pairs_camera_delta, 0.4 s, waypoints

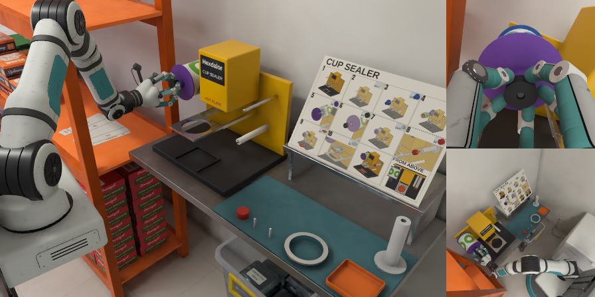R -182 -230 1430, 72 -38 58, 58 79 -21, 40, tips 0 -27 145, 24 -11 145, 22 16 145, -7 29 146, -28 -2 146. Base. Camera 1619, 0 -85 -53

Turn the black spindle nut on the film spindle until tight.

position x=+0 y=+0 z=+0 grip=+18 thumb thumb_x=+0 thumb_y=-9 thumb_z=+1 index index_x=+11 index_y=-2 index_z=+1 middle middle_x=+0 middle_y=+13 middle_z=+1 ring ring_x=-13 ring_y=+2 ring_z=+1 little little_x=-7 little_y=-8 little_z=+1 | base forward=+0 left=+0 turn_left=+0.0
